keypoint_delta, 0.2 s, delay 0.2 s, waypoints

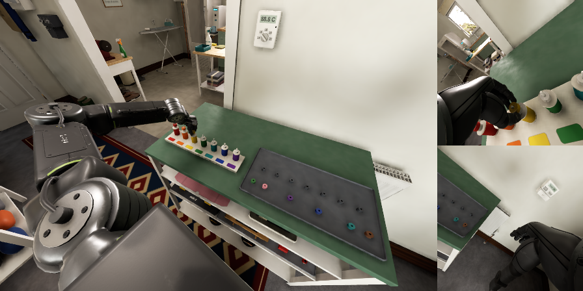R 536 277 -86, 0 100 0, 61 0 79, 81, tips 13 -10 103, 18 89 104, 3 90 105, -11 90 102, -24 88 86. L -129 473 559, 0 100 0, -27 0 -96, 15, tips 12 -22 105, 19 -52 105, 5 -49 105, -8 -35 48, -18 -35 43. Base. Head 38 46. Camera 560, 0 72 70, 100 0 0

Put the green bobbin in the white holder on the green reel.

R500500500500500499500500499 L500500500495500482505500517t500507500i500491500m500487500r500500503l500501502 B500501500 E499500
